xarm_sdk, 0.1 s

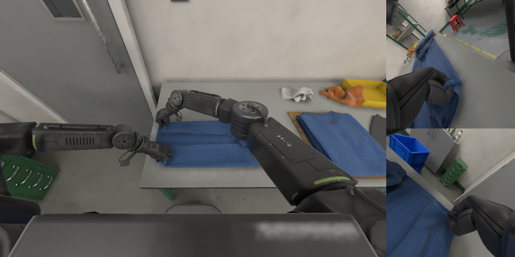R 537 149 158, 0 0 -100, 0 100 0, 0, tips 11 38 102, 18 47 106, 3 54 105, -11 46 102, -23 46 92. L 344 139 157, 0 -1 -100, 0 100 -1, 0, tips 14 -48 97, 18 -61 105, 4 -59 105, -11 -58 102, -23 -59 92. Base. Head 0 54. Camera 125 0 705, 58 0 -81, 0 -100 0
right.set_servo_cartesian([536.7, 149.0, 157.9, 179.9, 0.0, -179.9])
right.set_gripper_position(0)
right.move_thumb(10.6, 38.1, 102.0)
right.move_index(18.2, 47.1, 106.1)
right.move_middle(3.4, 54.0, 104.5)
right.move_ring(-11.0, 45.5, 102.4)
right.move_little(-22.7, 46.4, 91.7)
left.set_servo_cartesian([344.2, 139.1, 157.2, -179.7, 0.0, -179.9])
left.set_gripper_position(0)
left.move_thumb(14.0, -48.2, 96.7)
left.move_index(17.6, -60.8, 104.6)
left.move_middle(3.7, -59.5, 104.7)
left.move_ring(-10.6, -58.0, 102.4)
left.move_little(-23.5, -58.8, 91.8)
base.move(0.0, 0.0, 0.0)
head.move(-0.1, 54.5)

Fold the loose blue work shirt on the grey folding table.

right.set_servo_cartesian([537.3, 144.3, 178.5, 180.0, -0.1, -179.9])
right.move_thumb(16.6, 64.0, 86.9)
right.move_index(16.0, 25.9, 95.9)
right.move_middle(4.1, 47.2, 102.3)
right.move_ring(-10.0, 44.5, 102.4)
right.move_little(-22.6, 46.3, 91.7)
left.set_servo_cartesian([344.7, 136.5, 179.3, -180.0, -0.1, -179.9])
left.move_thumb(15.8, -58.2, 90.5)
left.move_index(17.2, -46.1, 100.6)
left.move_middle(4.1, -50.9, 102.3)
left.move_ring(-10.6, -57.2, 102.3)
left.move_little(-23.3, -59.4, 91.8)
base.move(0.0, -0.1, 0.0)
